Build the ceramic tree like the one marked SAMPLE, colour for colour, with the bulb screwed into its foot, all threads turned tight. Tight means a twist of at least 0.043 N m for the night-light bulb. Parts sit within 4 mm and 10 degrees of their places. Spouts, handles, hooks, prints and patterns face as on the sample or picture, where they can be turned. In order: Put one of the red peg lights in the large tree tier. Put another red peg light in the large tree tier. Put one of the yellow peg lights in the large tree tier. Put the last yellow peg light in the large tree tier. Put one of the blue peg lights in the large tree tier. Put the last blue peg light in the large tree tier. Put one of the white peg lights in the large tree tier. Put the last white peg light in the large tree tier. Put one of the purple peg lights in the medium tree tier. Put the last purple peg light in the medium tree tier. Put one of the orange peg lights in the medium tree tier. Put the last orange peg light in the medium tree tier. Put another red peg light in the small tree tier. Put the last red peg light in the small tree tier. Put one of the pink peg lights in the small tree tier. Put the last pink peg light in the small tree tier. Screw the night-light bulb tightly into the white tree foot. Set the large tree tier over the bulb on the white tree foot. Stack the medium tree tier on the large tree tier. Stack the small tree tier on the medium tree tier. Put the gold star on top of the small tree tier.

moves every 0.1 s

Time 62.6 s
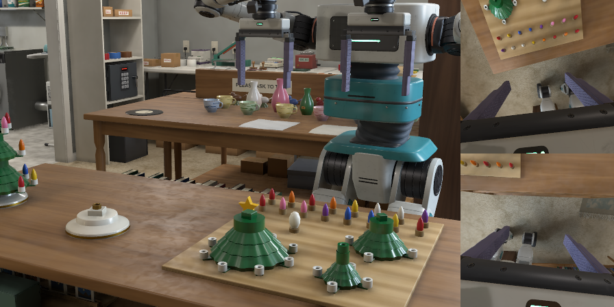C513 R518543646500600500416500554128e481486711 L578540585500600500416500554128e652485592

hold
B502500496
B507500487
B513500473
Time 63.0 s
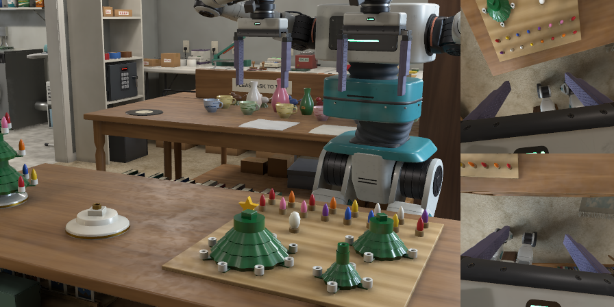C513 R516543647500600500417500556128e480486712 L574540585500600500417500556128e649485590

B519499460
L498500500 B525499449
R499500501 B530498439
B533498432
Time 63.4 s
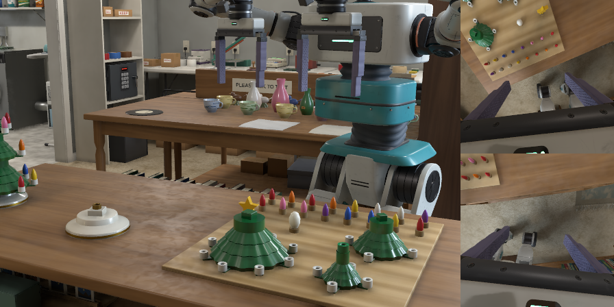C513 R500543655500600500428500569128e476486723 L547540583500600500428500569128e625485577

B535498428
R499500501 L499500501 B536498426
B536497426
B534497429
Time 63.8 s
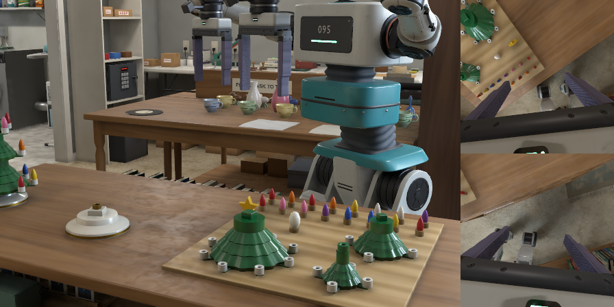C513 R481543669500600500445500584128e473487741 L510540588500600500445500583128e585485565

B531498434
R501500500 B528499442
B523499452
L501500499 B517499464
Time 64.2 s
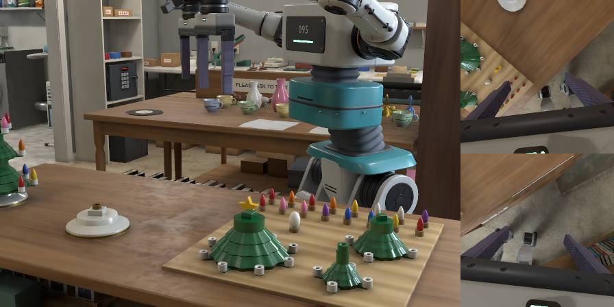C513 R469544681500600500460500592128e474487755 L485540597500600500459500591128e552485562

B511499477
R501499499 B505500490
L501500499
hold
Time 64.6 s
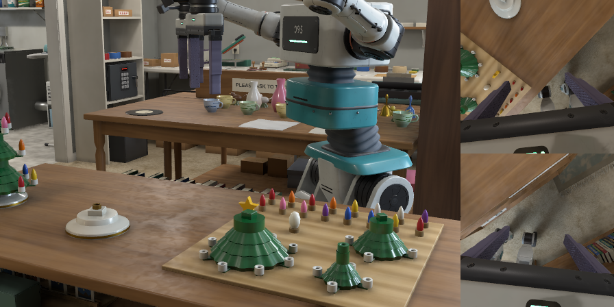C513 R467543683500600500462500593128e474487758 L481540599500600500462500592128e545485562

hold
hold
L500500500
hold
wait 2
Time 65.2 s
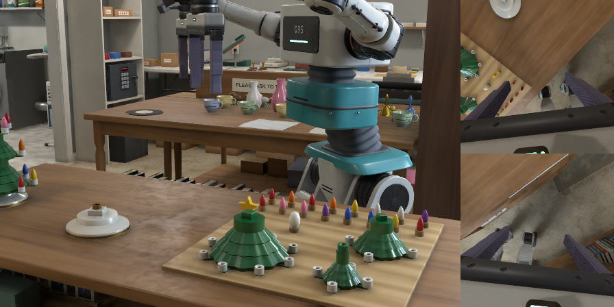C513 R467543683500600500462500593128e474486758 L481540599500600500462500592128e545485562

L506508498500501500460
L513518496500501500460
L522529493500502500460
L528537491500502500500
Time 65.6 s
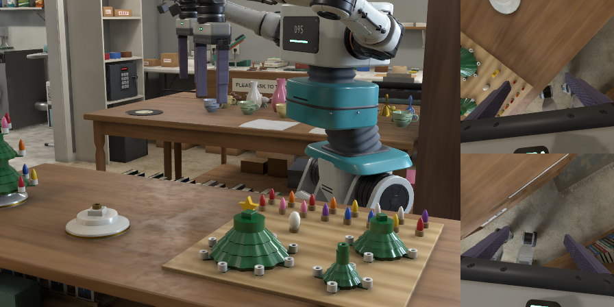C513 R467543683500600500462500593128e474487758 L486548598500600500464500593127e550488557

L531541490500502500460
L531542491500503499460
L531541491500503499460e525518485
L531541491500503500463e528516486
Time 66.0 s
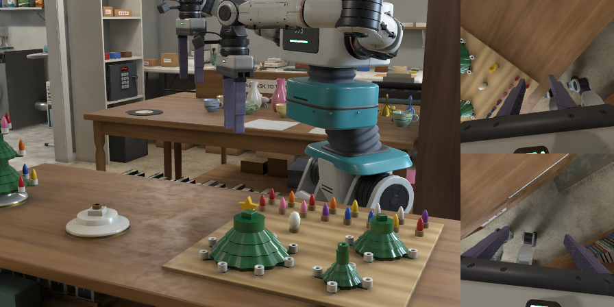C513 R467543683500600500462500593128e474487758 L500566593500600499467500595047e561497549

L531541491500503500500e529517487
L531542491500503500500e527518490
L530542491500503499500
L529540491500503499500
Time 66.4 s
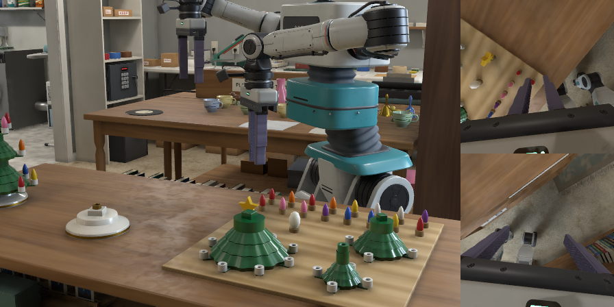C513 R467543683500600500462500593128e474487758 L513584589500600500472500596029e573505545

L523532493
L515522496500501500500
L507511498
hold
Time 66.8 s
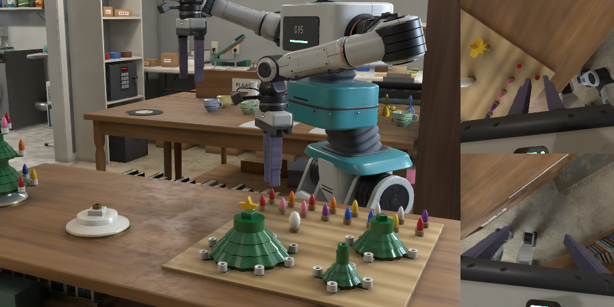C513 R467543683500600500462500593128e474487758 L521594587500600500474500597029e579509544

L500500500
hold
L500501500
L500507500
L500514500
L500517500
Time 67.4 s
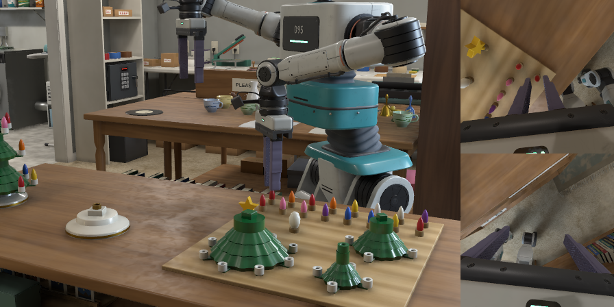C513 R467543683500600500462500593128e474487758 L521598587500600500474500597029e578510544

L500517500
L500512500
L500505500
hold
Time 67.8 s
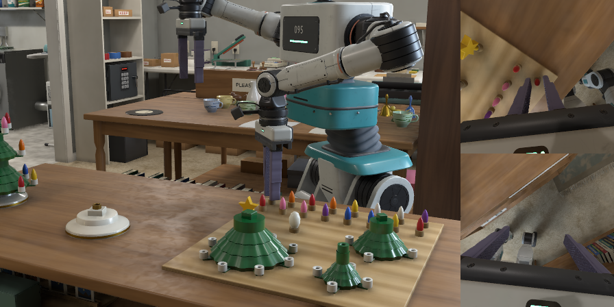C513 R467543683500600500462500593128e474487758 L521603587500600500474500597029e577512544

hold
L500500500500500500481
hold
hold
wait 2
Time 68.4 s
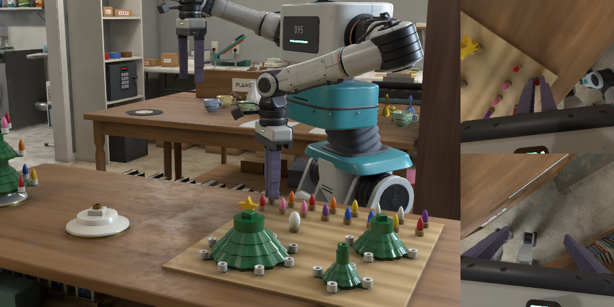C513 R467543683500600500462500593128e474487758 L521603587500600500474500597012e577512544

L500500500500500500496
L500500500500500500496
hold
L500498500
L500491500
L500482498
L500474490500497500500
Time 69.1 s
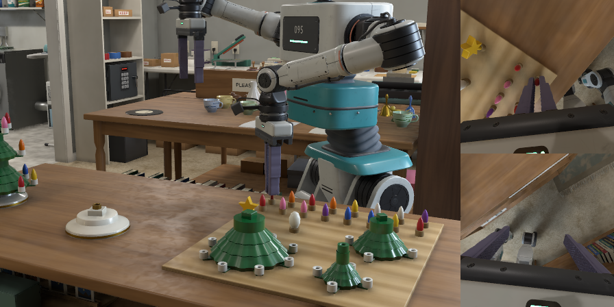C513 R467543683500600500462500593128e474487758 L521599587500600500474500597012e578511544

L499471480500493500500
L498477467500489500500e520490499
L497485457500486500500
L497491451500484500500
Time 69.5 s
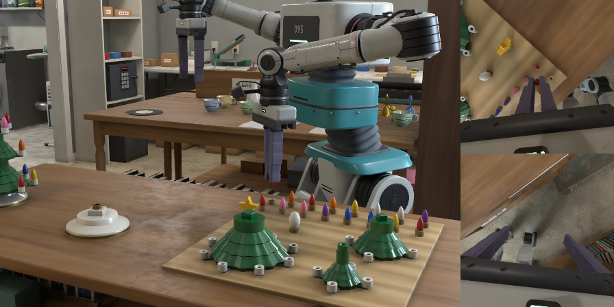C513 R467543683500600500462500593128e474486758 L520589574500600500459500591012e587508543

L497495450500484500500
L496497450500484500500
L497499450499484500500
L497502450499484500500
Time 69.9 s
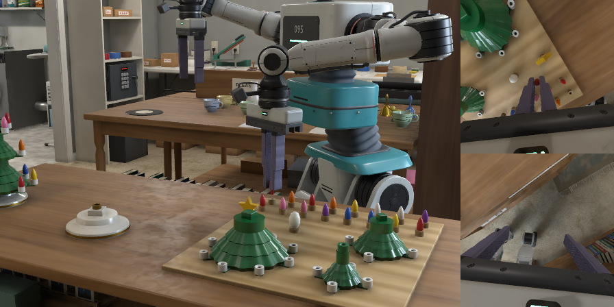C513 R467543683500600500462500593128e474486758 L518587552500600501438499579012e592508543

L497504451499484500500
L497508452499484500500
L497512454499485500500
Re500500499 L498515466499489500500e490500500
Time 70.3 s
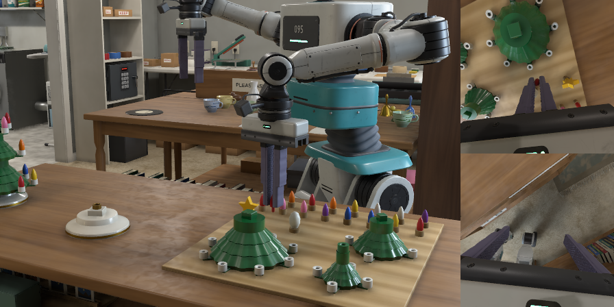C513 R467543683500600500462500593128e474486758 L517591531500600501421500562012e590510543

L498514481499494500500
L498508492
hold
L500500500
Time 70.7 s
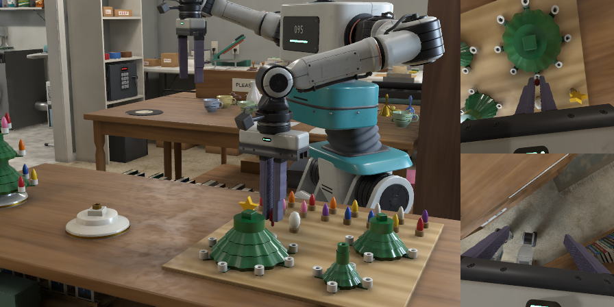C513 R467543683500600500462500593128e474486758 L517594526500600500418500557012e587509543

hold
L500501500
L500507501
L500514501
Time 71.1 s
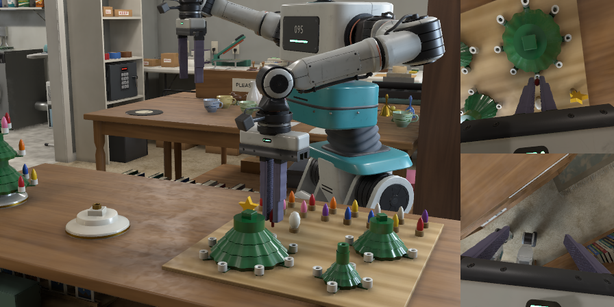C513 R467543683500600500462500593128e474486758 L517596526500600500418500558012e587510543

L500516501
L500514500
L500509500
L500505500500499501516
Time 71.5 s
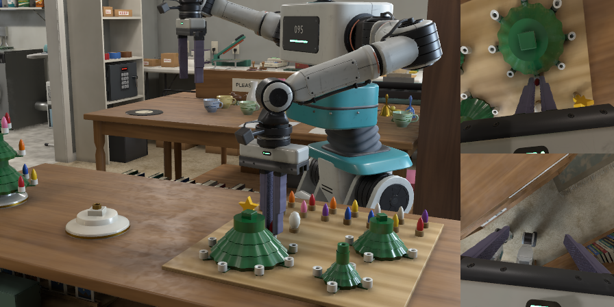C513 R467543683500600500462500593128e474486758 L517601526500600500418500558012e586511543

L500502500
L500501500500500500500
hold
L500500500
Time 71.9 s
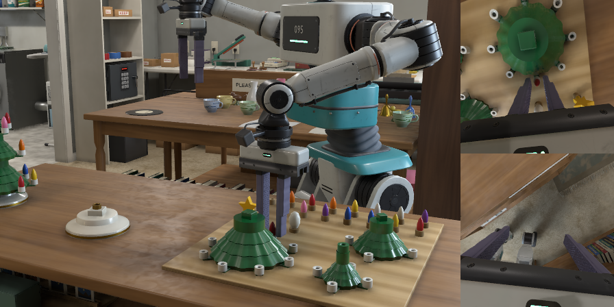C513 R467543683500600500462500593128e474486758 L516602526500600500418500557028e586512543

hold
L500498500
L500490500
L500481501
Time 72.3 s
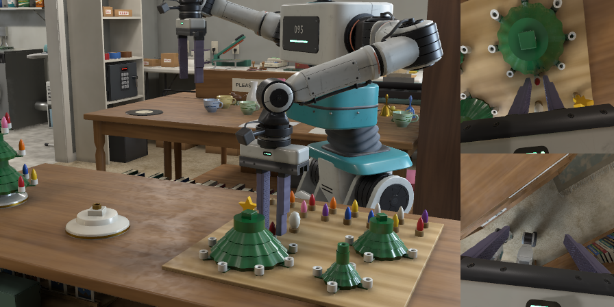C513 R467543683500600500462500593128e474486758 L517600526500600500418500557028e587511543

L500473509498500501500
L499471520496500502500
L498476533494500504500
L498485543492500505500
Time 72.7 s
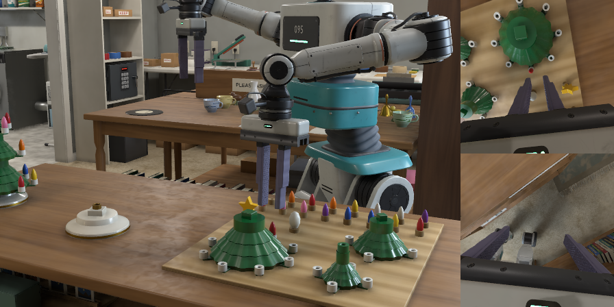C513 R467543683500600500462500593128e474486758 L516589534496600494418500557028e593509543

L498492547492500506500
L498497548492500506500
L498501549492500506500e493498500
L497504549492500506500e484497499
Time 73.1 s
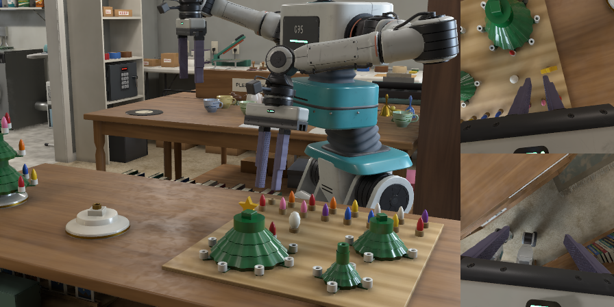C513 R467543683500600500462500593128e474486758 L515587555487597481418500557028e594509543

L497508548492500506500
L498512544493500506500
L499515532495500504500
L499516519497500502500
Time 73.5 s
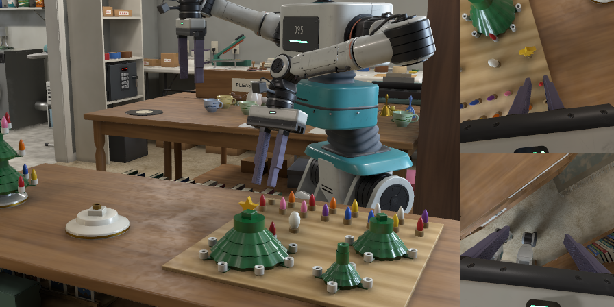C513 R467543683500600500462500593128e474487758 L514592573479593470418500557028e581510543

L500510508
L500503502
hold
hold
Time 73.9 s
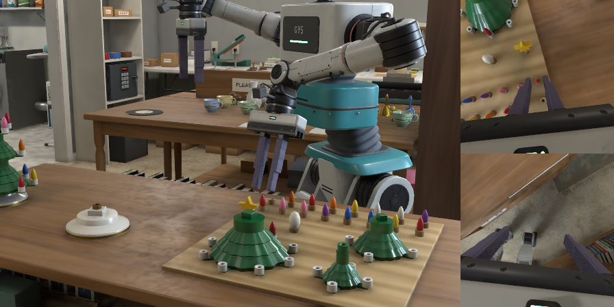C513 R467543683500600500462500593128e474487758 L514594575479593469418500557028e578511544

L499508499
L499515499
L500519499
L500517500
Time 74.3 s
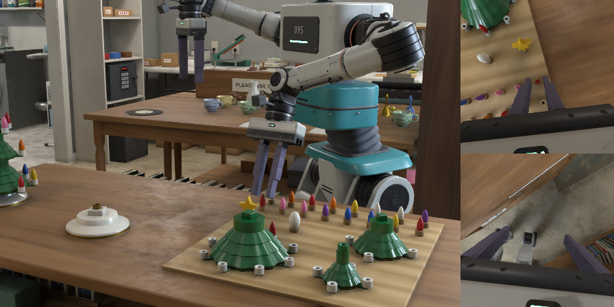C513 R467543683500600500462500593128e474487758 L514599575479593469418500557028e577513544

L500511500
L500505500
L500502500
hold
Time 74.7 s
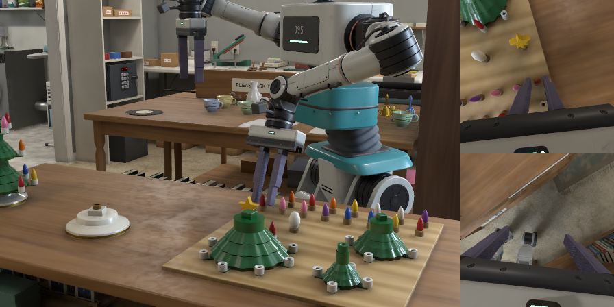C513 R467543683500600500462500593128e474487758 L514603575479593469418500557028e577514544

hold
L500500500500500500481
hold
hold
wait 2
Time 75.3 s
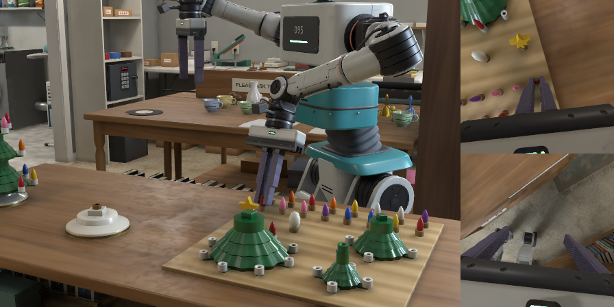C513 R467543683500600500462500593128e474487758 L514603575479593469418500557012e577515544

hold
L500498500
L500488500500500500496
L499477498
L494467490
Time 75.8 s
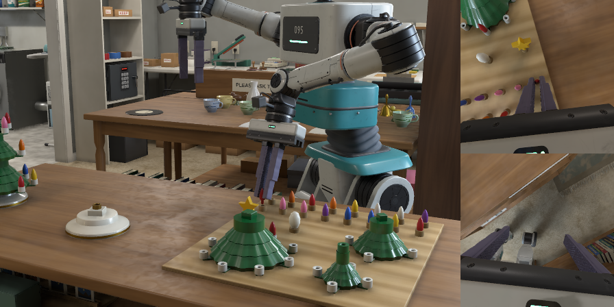C513 R467543683500600500462500593128e474487758 L514598575479593469418500557012e578513544

L488462479
L483467467e514484499
L479475458
L478481453
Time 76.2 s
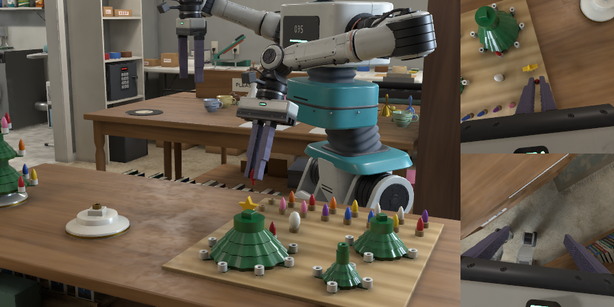C513 R467543683500600500462500593128e474486758 L507584561479593469418500557012e584507543

L480486451
L481489449
L483492448
L485495447
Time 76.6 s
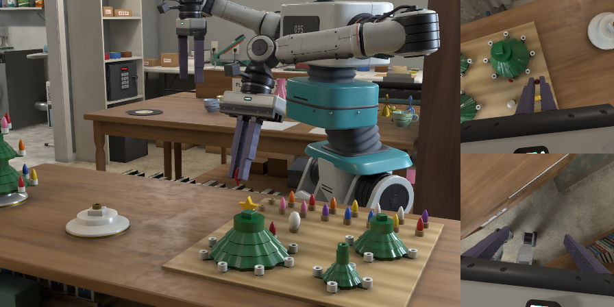C513 R467543683500600500462500593128e474486758 L499578539479593470418500557012e585506543

L487498447
L489501446
L491504446
L493508446e487502501
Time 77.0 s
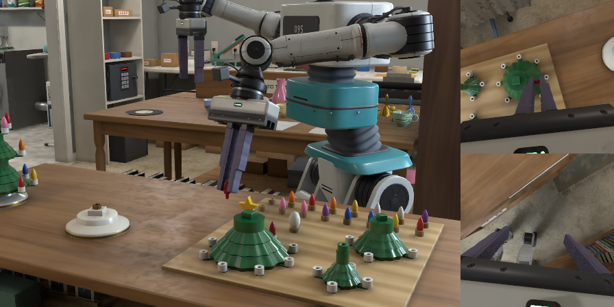C513 R467543683500600500462500593128e474486758 L494579516479593470418500557012e582507543

L495514447e485502502
L497522451
L499529457
L500530472
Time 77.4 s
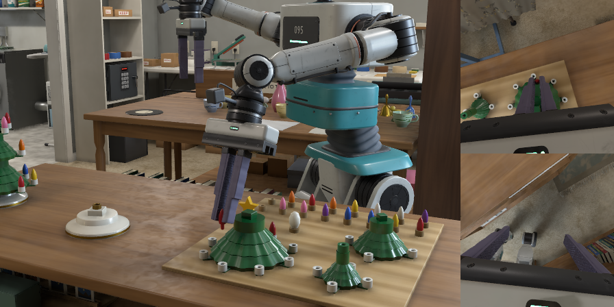C513 R467543683500600500462500593128e474487758 L492587495479593470418500557012e574510544

L500526486
L500515496
hold
L500501501
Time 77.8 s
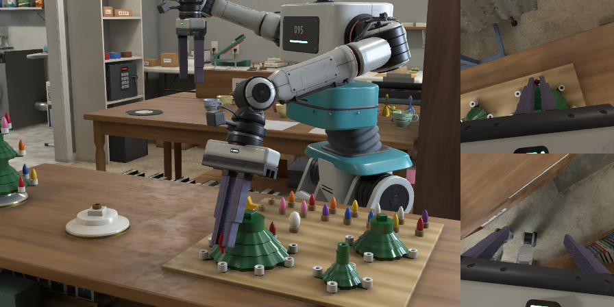C513 R467543683500600500462500593128e474487758 L492594491479593469418500557012e572513545

hold
hold
hold
L500507500
L500514500
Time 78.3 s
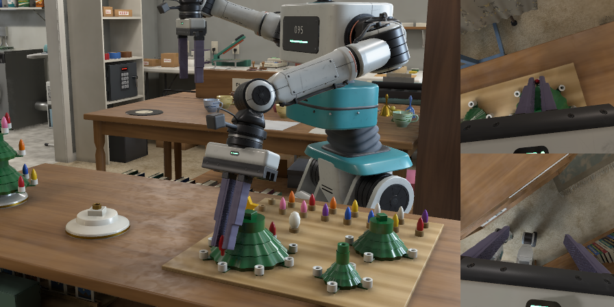C513 R467543683500600500462500593128e474487758 L492596491479593469418500557012e571513545

L500517501
L500514501
L500509500
L500505500501500500516
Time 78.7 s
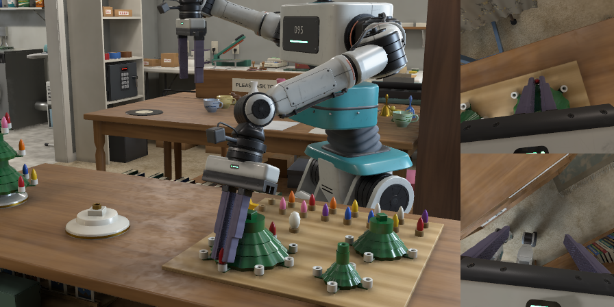C513 R467543683500600500462500593128e474487758 L492601491479593469418500557012e570516545

L500502500
hold
hold
hold
hold
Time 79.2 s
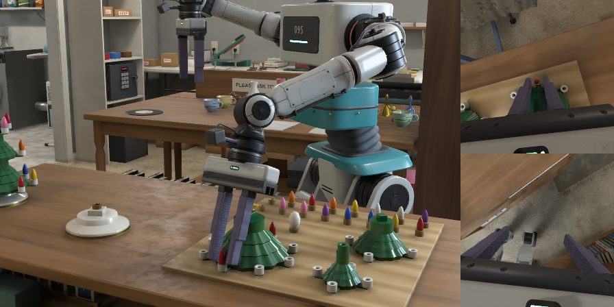C513 R467543683500600500462500593128e474487758 L492602491479593470418500557028e570516546

L500498500
L500489500
L501478500
L507464503500499500500
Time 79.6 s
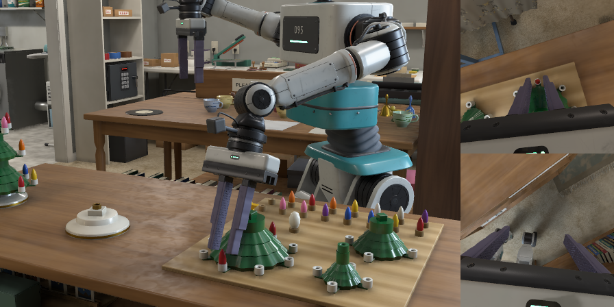C513 R467543683500600500462500593128e474487758 L493595491479593469418500557028e571514545

L514456508500496500500
L527460515501493500500
L537471521502491499500
L544482524502489499500
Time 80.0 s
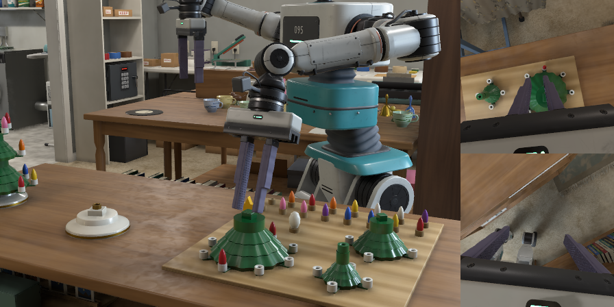C513 R467543683500600500462500593128e474487758 L505580498482593468412500548028e586508543

L547490526502488499500
L549496527502487498500
L549500527503487498500
L549504527503488499500
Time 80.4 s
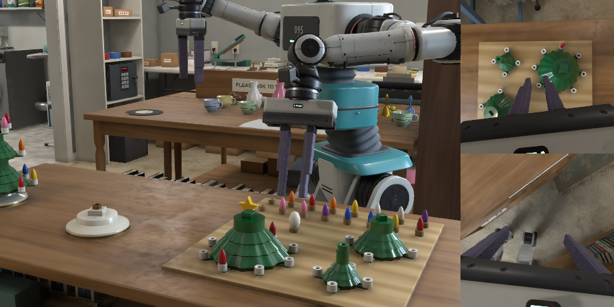C513 R467543683500600500462500593128e474487758 L526578510489594468405500530028e605509545

L549506527503488499500
L549508527503487499500
L549510528503487499500
L548512528503488499500e537511520
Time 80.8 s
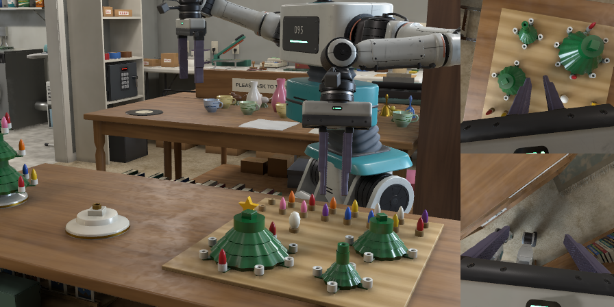C513 R467543683500600500462500593128e474487758 L548581522496595469401499512028e623513551

L548513527502488499500e536513522
L547514527503488499500e537510525
L547515526503488499500e536508528
L546517526502488499500e533506530
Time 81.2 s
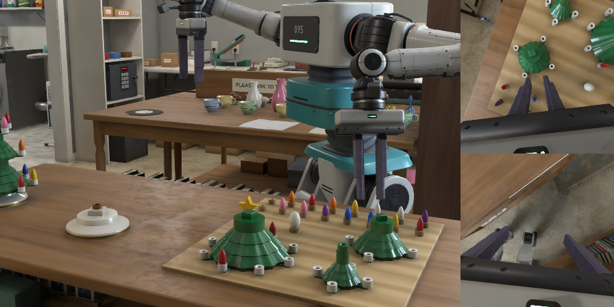C513 R467543683500600500462500593128e474486758 L568587533501596472400500494028e639517562

L543519525502489500500e532504533
L534518519502491500500e524501527
L522515513502494500500e513500517
L510509507e506501508
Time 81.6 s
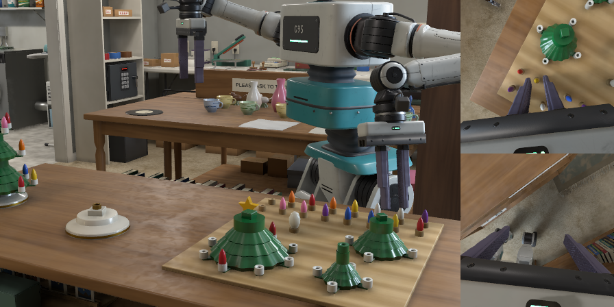C513 R467543683500600500462500593128e474486758 L581594541504597475402500483028e650518574

L503503502e501500502
hold
hold
L500507499
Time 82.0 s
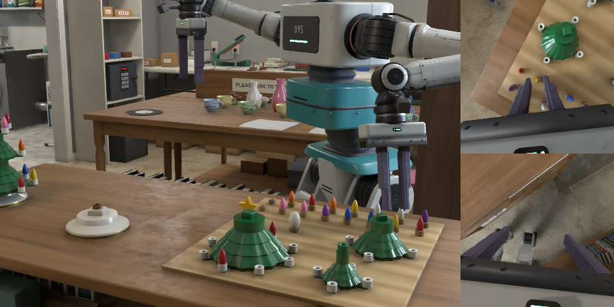C513 R467543683500600500462500593128e474486758 L581595541504597475402500483028e651518574

L500514499
L500517499
L500515499
L500510500
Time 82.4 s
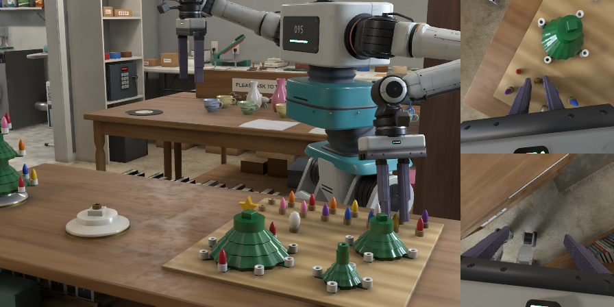C513 R467543683500600500462500593128e474486758 L581602540504597475402500483028e649518572

L500505500e499503500
L500502500
hold
hold
L500500500500500500481
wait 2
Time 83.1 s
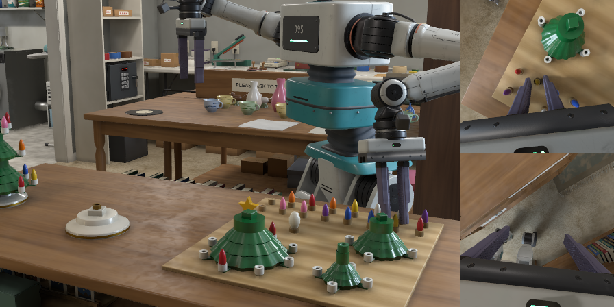C513 R467543683500600500462500593128e474486758 L581603540504597475402500483028e649518572

hold
hold
hold
L500498500
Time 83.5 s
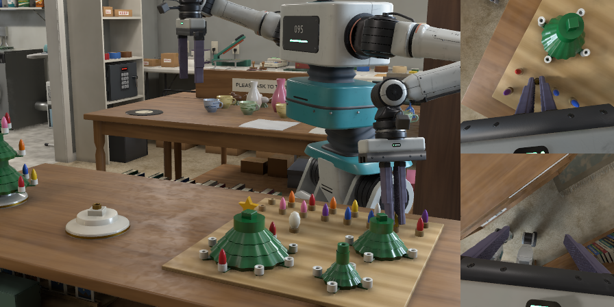C513 R467543683500600500462500593128e474486758 L581603540504597475402500483012e649518572

L500490500500500500496
L499481499
L491478494
L481480487e484503482
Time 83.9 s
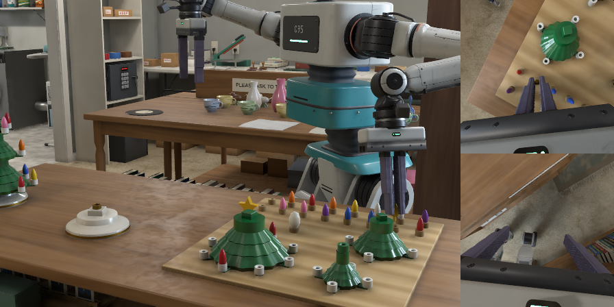C513 R467543684500600500462500593128e474486758 L580596539504597475401499483012e649518572

L469485478e472502470
L461489472e463496464
L458492469499500500500e459494465
L458495469
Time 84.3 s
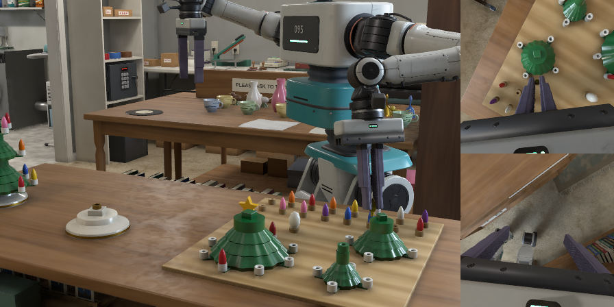C513 R467543683500600500462500593128e474486758 L564590528505597475402500483012e634517558

L458496469
L457497469
L457498469
L458499469
